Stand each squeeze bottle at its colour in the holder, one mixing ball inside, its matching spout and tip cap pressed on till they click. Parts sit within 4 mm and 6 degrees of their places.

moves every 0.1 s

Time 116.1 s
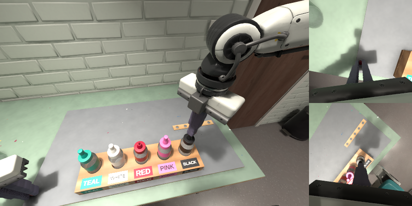C544 R532585301499600501564502423000e604501287 L404622269500600500587500550012e366541206

R503519499
R502511500
R501503499
R500502500
R500502500
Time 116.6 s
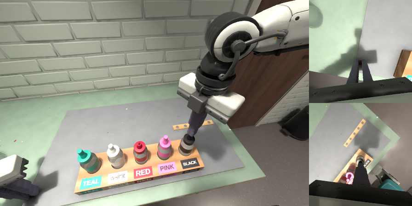C544 R532584301500600500564500423000e604500287 L404622269500600500587500550012e366541205

hold
hold
R500499500 L500492500
R501496500e500496497 L501482501
R503491500e503495494 L504468502
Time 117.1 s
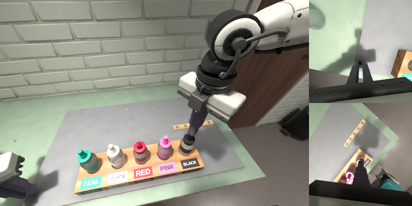C544 R532583301500600500564500423000e604500286 L405616269500600500587500550012e366541205

R506487499 L507457502
R511488499 L513453504
R516490499 L520454506
R517494498 L527458508e500477530
R515496498 L533463510e503471537
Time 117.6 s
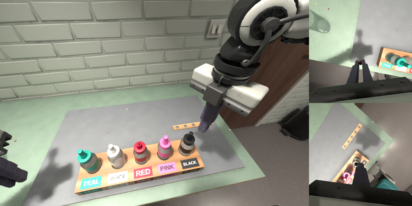C544 R539578300500600500564500423000e610501281 L415592272499600500587500550012e366535214

R514499498 L539469511e507468542
R513500498 L544475512e511468544
R515500498 L547482514e516467545
R517500498 L548487515
R516500498 L549491514
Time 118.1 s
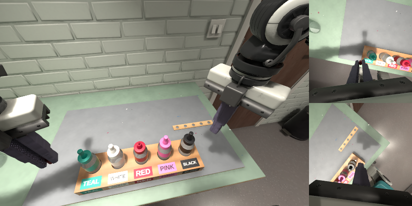C544 R547577298500600500564500423000e618505276 L440580279499600500587501550012e374516239

R513500498 L550493514
R508500499 L549494515e533478541
R505500500 L549494515e537479537
R503500500 L550495515e539483535
L550496515e541488533
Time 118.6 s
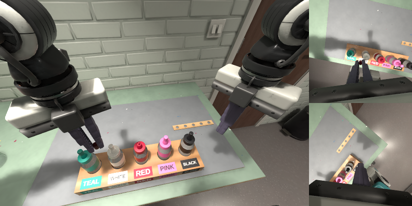C544 R551577298500600500564500423000e622508273 L467577287499600499587501550012e394504262

L550499515e542491530
L548502514e543494526
L542507512e538499522
L533512510e530503517
L520514507
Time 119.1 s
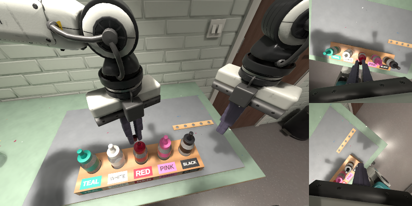C544 R551577298500600500564500423000e621508273 L490580293499600499587501550012e417502275

L508512503
L502506501
L500502500
hold
hold
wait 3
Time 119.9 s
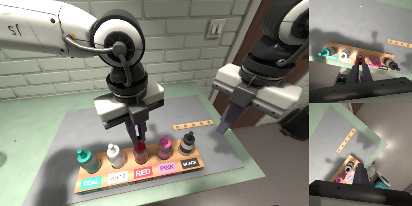C544 R551577298500600500564500423000e622508273 L491583294500600500587500550012e419503277

L500502500
L500505500
L500507499
L500507500
L500507500
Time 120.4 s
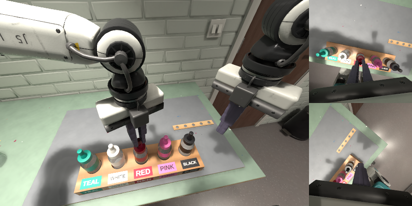C544 R551577298500600500564500423000e622508273 L491585294500600500587500550012e419504278

L500507500
hold
hold
L500502500500500500510
L500502500500500500507
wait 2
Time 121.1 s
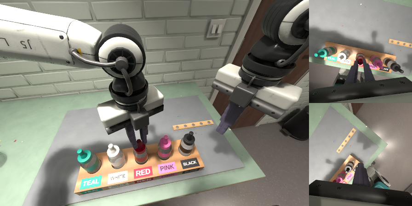C544 R551577298500600500564500423000e622508273 L491587294500600500587500550022e419505278

L500499500
L500492500
L500486500
L500490500
hold
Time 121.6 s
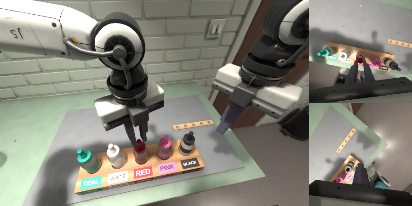C544 R551577298500600500564500423000e622508273 L491583294500600500587500550019e419504277

hold
L500500500500500500481
hold
L499500500
hold
hold
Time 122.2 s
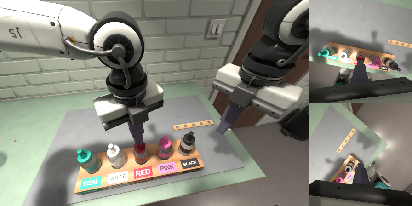C544 R551577298500600500564500423000e622508273 L491583294500600500587500550000e418504277

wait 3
L500501501
L500502501
L500504500
hold
hold
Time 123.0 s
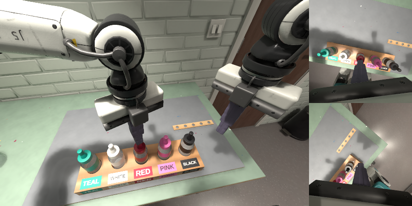C544 R551577298500600500564500423000e622508273 L491584294500600500587500550000e418504278

L499510499
L498517498
L497520498
hold
L499511499
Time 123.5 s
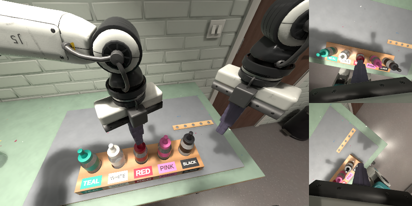C544 R551577298500600500564500423000e622508274 L491585294501600501587499550000e418505278

L500503499e503498500
L500502500
L500502499
hold
hold
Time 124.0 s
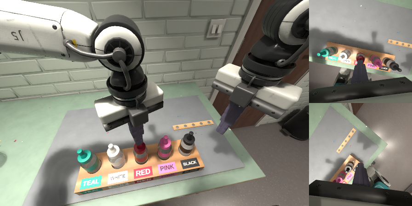C544 R551577298500600500564500423000e622508273 L491584294500600500587500550000e418504277

R500500500500500500540 L499495500500500500540
R500500500500500500540 L496487499500500500540
R500500500500500500540 L488479498500500500540
R500500500500500500540 L481475497500500500540
R499500500500500500540 L480479496500500500540
